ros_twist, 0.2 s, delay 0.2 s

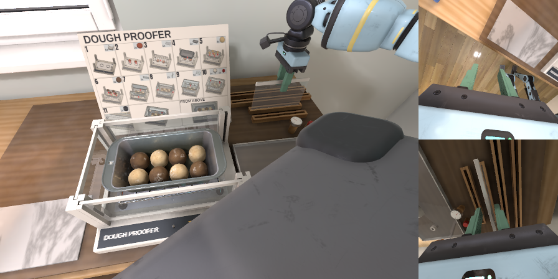R 455 -549 119, -4 3 -100, 89 -46 -5, 28. L 432 409 213, 9 -2 -100, -17 -99 0, 45. Base. Head -36 52. Camera 165 -44 507, 50 -36 -79, -58 -81 0

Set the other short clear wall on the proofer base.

right_twist: {linear: {x: 0.000, y: 0.000, z: 0.000}, angular: {x: 0.00, y: 0.00, z: 0.00}}
right_gripper: {position: 0.000}
left_twist: {linear: {x: 0.000, y: 0.000, z: 0.000}, angular: {x: 0.00, y: 0.00, z: 0.00}}
left_gripper: {position: 0.045}
cmd_vel: {linear: {x: 0.000, y: 0.000}, angular: {z: 0.00}}
head: {pan: 0.00, tilt: 0.00}
